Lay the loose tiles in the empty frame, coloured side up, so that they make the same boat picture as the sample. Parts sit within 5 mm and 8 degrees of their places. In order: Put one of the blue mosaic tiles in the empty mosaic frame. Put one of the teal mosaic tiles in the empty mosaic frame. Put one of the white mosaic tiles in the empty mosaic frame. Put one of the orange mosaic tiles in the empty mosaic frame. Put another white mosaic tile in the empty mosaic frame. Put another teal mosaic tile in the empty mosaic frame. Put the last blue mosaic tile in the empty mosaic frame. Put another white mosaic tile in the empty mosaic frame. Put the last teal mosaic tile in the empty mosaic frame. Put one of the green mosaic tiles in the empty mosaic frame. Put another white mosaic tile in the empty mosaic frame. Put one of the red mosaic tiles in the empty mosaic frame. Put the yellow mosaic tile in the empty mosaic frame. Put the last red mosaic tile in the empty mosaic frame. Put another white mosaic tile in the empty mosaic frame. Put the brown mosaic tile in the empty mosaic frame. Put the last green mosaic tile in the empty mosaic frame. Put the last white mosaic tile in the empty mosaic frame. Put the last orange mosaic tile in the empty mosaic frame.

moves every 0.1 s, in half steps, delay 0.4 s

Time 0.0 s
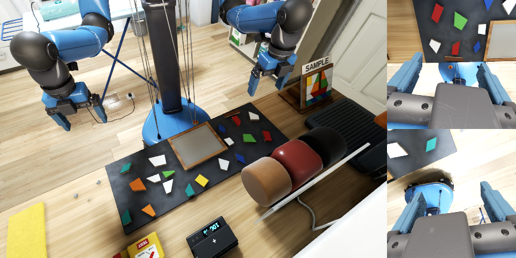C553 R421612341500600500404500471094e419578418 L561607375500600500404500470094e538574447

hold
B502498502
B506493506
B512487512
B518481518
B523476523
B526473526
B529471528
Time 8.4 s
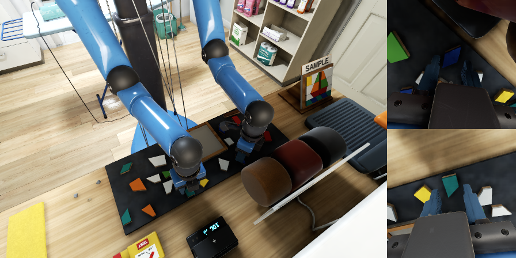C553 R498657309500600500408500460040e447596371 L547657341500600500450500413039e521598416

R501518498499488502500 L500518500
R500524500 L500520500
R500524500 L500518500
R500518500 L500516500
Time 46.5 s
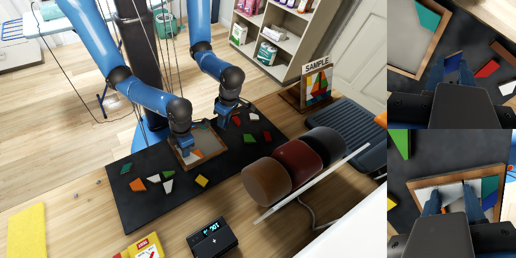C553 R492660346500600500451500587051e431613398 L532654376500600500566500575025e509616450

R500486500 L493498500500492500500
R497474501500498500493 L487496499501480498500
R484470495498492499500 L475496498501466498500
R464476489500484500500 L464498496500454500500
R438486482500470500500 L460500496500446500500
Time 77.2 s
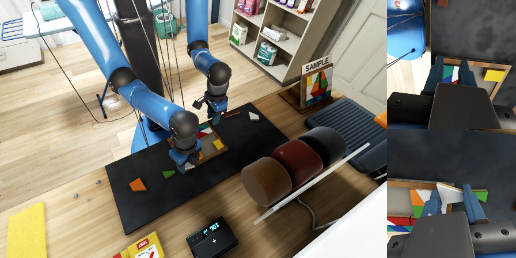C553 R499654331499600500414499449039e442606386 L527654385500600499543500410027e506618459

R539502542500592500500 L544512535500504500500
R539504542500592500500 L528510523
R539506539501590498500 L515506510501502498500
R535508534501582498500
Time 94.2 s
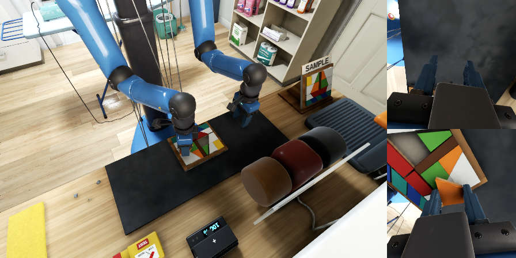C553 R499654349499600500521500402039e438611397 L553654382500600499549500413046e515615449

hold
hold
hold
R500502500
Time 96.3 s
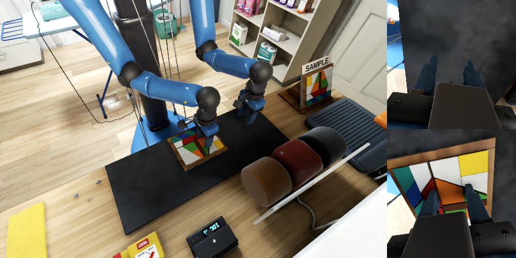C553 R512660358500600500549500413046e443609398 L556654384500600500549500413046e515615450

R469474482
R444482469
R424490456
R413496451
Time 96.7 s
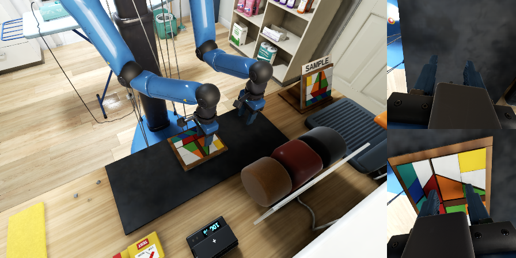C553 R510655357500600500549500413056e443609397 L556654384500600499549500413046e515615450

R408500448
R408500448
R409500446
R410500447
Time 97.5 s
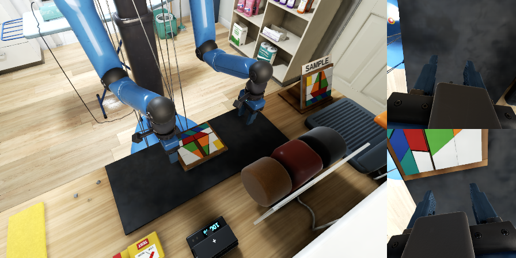C553 R473653336500600500549500413060e426614396 L556654384500600499549500413046e515615450

hold
hold
hold
hold
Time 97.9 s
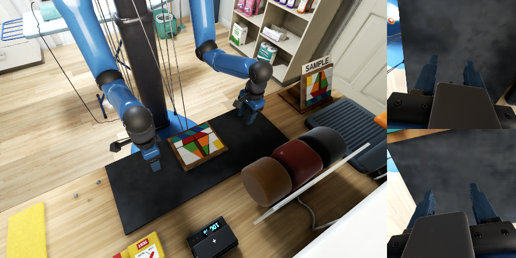C553 R465653331500600500549500413060e423615396 L556654384500600499549500413046e515615450

hold
hold
hold
hold
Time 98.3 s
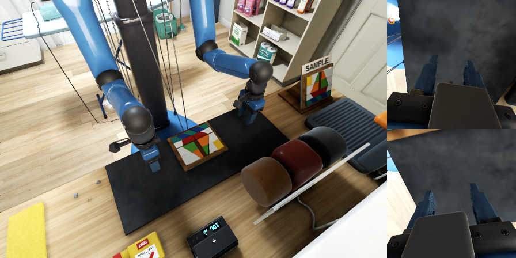C553 R465653331500600500549500413060e423615396 L556654384500600499549500413046e515615450

hold
hold
hold
hold
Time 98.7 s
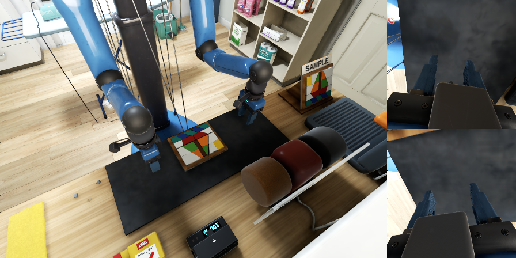C553 R465653331500600500549500413060e423615396 L556654384500600499549500413046e515615450

hold
hold
hold
hold
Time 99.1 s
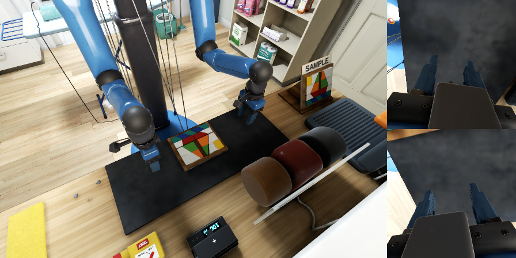C553 R465653331500600500549500413060e423615396 L556654384500600499549500413046e515615450

done
